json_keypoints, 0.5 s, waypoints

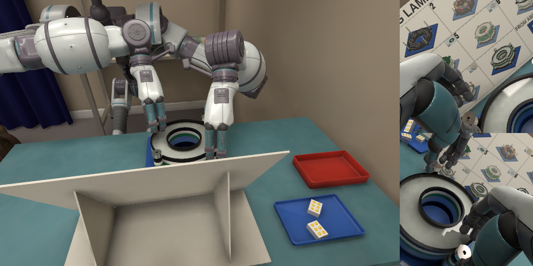R 607 234 99, 0 0 -100, 99 15 0, 43, tips 18 23 154, 33 86 154, 9 86 154. L 749 398 100, 0 0 -100, -99 11 0, 42, tips 22 -24 154, 33 -86 154, 9 -86 154. Base. Camera 1206 332 482, -81 5 -59, 7 100 -2
{"right": {"points": [606.4, 234.6, 219.1, 575.5, 229.6, 99.1, 637.7, 239.1, 99.1], "thumb": [17.7, 23.0, 153.7], "index": [33.4, 86.4, 154.4], "middle": [8.7, 86.3, 154.2]}, "left": {"points": [749.0, 397.8, 219.5, 718.5, 401.1, 99.4, 780.2, 394.4, 99.6], "thumb": [22.1, -23.9, 153.9], "index": [33.4, -86.4, 154.4], "middle": [8.7, -86.4, 154.1]}, "base": [0.0, 0.0, 0.000]}

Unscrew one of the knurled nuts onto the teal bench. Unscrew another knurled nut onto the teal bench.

{"right": {"points": [635.1, 229.7, 219.1, 612.9, 226.2, 99.1, 657.6, 232.9, 99.2], "thumb": [22.3, 40.3, 150.5], "index": [33.7, 86.8, 154.4], "middle": [8.7, 86.9, 154.2]}, "left": {"points": [775.4, 386.9, 218.2, 753.3, 389.2, 98.1, 798.5, 384.4, 98.3], "thumb": [23.9, -40.6, 151.0], "index": [33.4, -86.6, 154.4], "middle": [8.7, -86.6, 154.1]}, "base": [0.6, -0.2, -0.001]}
